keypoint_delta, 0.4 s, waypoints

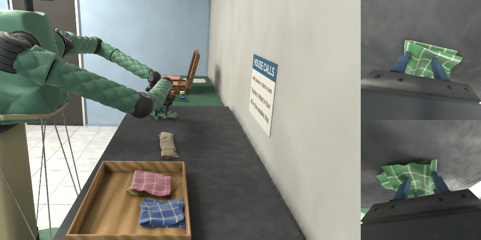R -109 552 1935, -14 95 29, -90 0 -43, 56. L -145 553 2010, 6 99 -14, 90 0 43, 56. Base. Camera 1431, 1 29 96, 100 -2 0

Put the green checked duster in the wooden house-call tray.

R501513500503501502495500498 L500513500496500498504500502 B500500500
